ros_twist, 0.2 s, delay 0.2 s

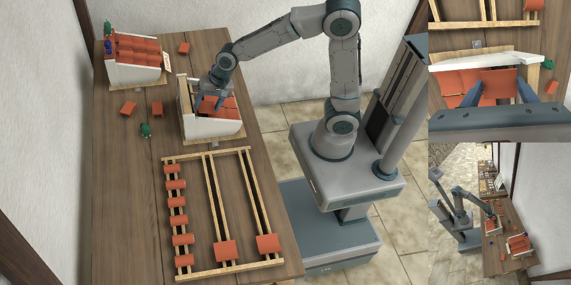R 487 -165 129, 32 -2 -95, 94 -5 32, 65. Base. Camera 690 795 1169, -14 -60 -79, -97 23 1

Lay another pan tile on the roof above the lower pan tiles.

twist: {linear: {x: 0.007, y: 0.002, z: -0.017}, angular: {x: 0.00, y: 0.00, z: 0.00}}
gripper: {position: 0.054}
cmd_vel: {linear: {x: 0.000, y: 0.000}, angular: {z: 0.00}}
